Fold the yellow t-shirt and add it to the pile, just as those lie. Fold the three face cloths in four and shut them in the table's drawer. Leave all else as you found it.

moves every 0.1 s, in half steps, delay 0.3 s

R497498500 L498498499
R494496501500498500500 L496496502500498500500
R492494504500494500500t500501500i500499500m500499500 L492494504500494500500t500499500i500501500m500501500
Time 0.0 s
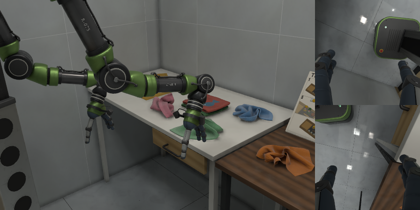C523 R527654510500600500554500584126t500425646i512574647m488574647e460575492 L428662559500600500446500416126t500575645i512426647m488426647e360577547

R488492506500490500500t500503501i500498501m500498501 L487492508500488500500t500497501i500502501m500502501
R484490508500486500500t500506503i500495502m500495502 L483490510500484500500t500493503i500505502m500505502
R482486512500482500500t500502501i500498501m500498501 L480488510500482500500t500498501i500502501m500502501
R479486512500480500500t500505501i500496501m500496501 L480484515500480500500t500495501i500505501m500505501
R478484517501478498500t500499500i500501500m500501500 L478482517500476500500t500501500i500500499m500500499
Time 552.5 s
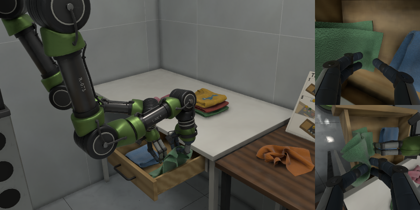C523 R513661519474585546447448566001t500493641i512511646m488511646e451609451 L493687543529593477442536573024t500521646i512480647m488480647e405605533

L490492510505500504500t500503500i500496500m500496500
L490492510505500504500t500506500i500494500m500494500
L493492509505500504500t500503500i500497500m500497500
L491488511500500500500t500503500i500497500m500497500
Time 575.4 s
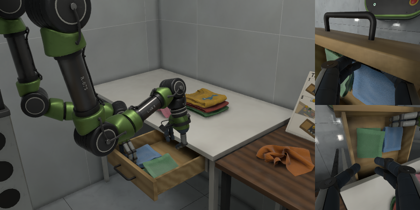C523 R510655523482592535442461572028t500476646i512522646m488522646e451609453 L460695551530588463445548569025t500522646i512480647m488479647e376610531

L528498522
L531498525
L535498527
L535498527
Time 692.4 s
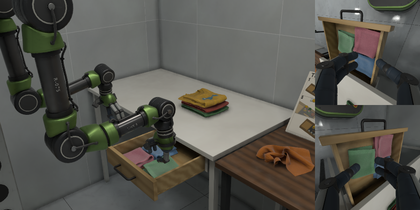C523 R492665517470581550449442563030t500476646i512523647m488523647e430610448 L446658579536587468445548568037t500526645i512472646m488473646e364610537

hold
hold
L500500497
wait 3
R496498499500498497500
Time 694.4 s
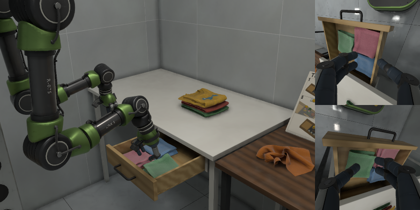C523 R481665516487591539421467552030t500476646i512523647m488523647e420609436 L446658579536587468445548568040t500529646i512472647m488472646e364610537

R459500501494474465500
R460498502494476465500
R460500502494476465500 L498498499
R462500503494476465500
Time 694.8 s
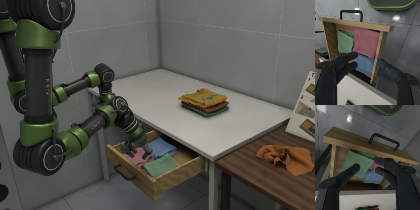C523 R474665516503594534409489539030t500476646i512523647m488523647e420607426 L446658579536587468445548568040t500529646i512472647m488472646e364610537

R462502503494474465500
R463502504493474467500
R463506504492474465500
R463508504492476465500
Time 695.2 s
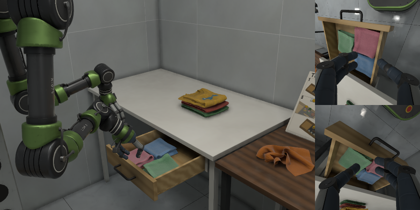C523 R467665516519593532404511524030t500476646i512523647m488523647e425605418 L446658579536587468445548568040t500529646i512472647m488472646e365610537

R463512504494476465500
R465514506494474465500
R465518506494474465500
R465520506493474464500
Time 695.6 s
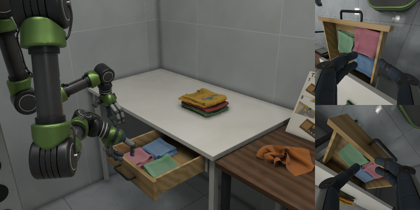C523 R461665517534589532406533508030t500476646i512523647m488523647e434605417 L446658579536587468445548568040t500529646i512472647m488472646e365610537

R467522507493474464500
R467522507493476467500
R469522507493478469500
R472522506495478471500
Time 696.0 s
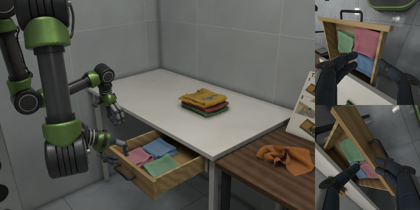C523 R455668519548581535416554492030t500476646i512523647m488523647e440605421 L446658579536587468445548568040t500529646i512472647m488472646e365610537

R476522504494480472500
R479520504494482475500
R481516505496486479500
R485514503496488482500
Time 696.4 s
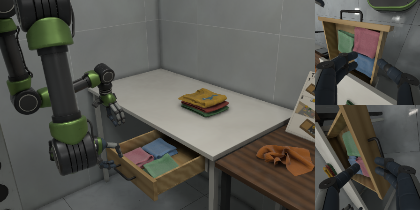C523 R450672520558571540431569478030t500476646i512523647m488523647e443607427 L446658579536587468445548568040t500529646i512472647m488472646e365610537

R488512503497490488500
R490508503497492490500
R494504501498494493500
hold
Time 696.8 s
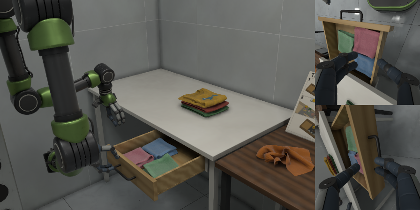C523 R447675521564563544444577469030t500476646i512523647m488523647e442608431 L446658579536587468445548568040t500529646i512472647m488472646e365610537

R498500499
hold
R498500499
L498500499
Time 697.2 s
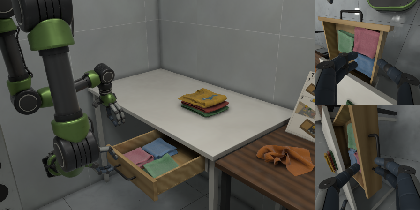C523 R446677522565561545450580466030t500476646i512523647m488523647e442608433 L446658579536587468445548568040t500529646i512472647m488472646e365610537

R498510499e500512500 L498510499e500512500
R498526499e500528500 L498526499e500528500
R498544499e499544502 L498542499e500542500
R498552499e499550502 L498550499e500548500
R498550499e499550502 L498550499e500550500
R498540499e502546497 L498540499e500546500
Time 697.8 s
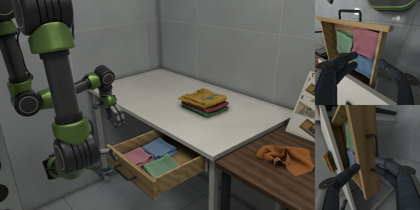C523 R446680522565561545450579466030t500476646i512523647m488523647e442610433 L446661579536587468445548568040t500529646i512472647m488472646e365612537

R500522500e502530497 L498522499e500530500
hold
L500500500
hold
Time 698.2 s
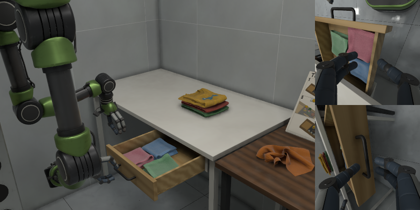C523 R446688522565561545450579466030t500476646i512523647m488523647e442619433 L446670579536587468445548568040t500529646i512472647m488472646e364621537

hold
R498500499
hold
R503504502
R509508505t500501500i500499500m500499500
R517514511
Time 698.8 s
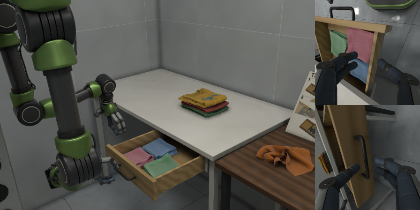C523 R446689522565561545450579466030t500476646i512523647m488523647e442620433 L446670579536587468445548568040t500529646i512472647m488472646e365622537

R522518514
R523520516
R523520516
R522518514
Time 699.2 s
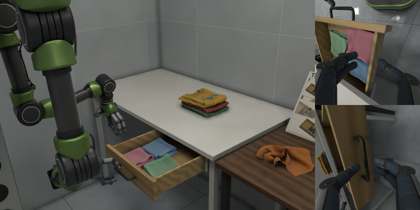C523 R448691523565561545450579466028t500477646i512522647m488522647e441620433 L446670579536587468445548568040t500529646i512472647m488472646e365622537

R517514511
R509508507
R503504502
hold
